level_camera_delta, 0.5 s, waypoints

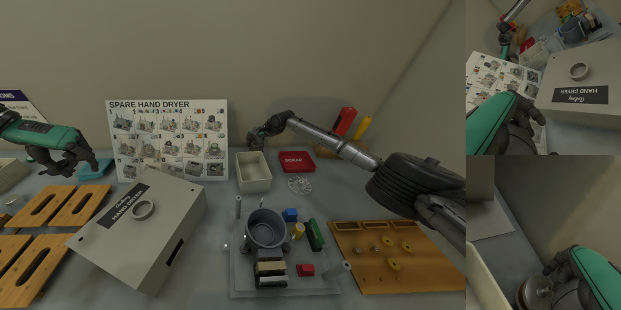R 100 447 547, 0 100 0, -52 0 85, 40, tips 15 9 125, 15 84 125, 6 44 74, -10 40 66, -22 39 60. L -378 285 264, 1 100 -1, -95 1 -30, 26, tips 15 -19 124, 15 -75 125, 7 -43 74, -10 -40 66, -21 -39 59. Base. Camera 480, 0 66 75, 100 0 0

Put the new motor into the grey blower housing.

R500500500500500500489t500507500i500491500m500500500r500500500l500500500 L500500500500500500501t500500500i500500500m500500499r500500499l500500499 B500500500
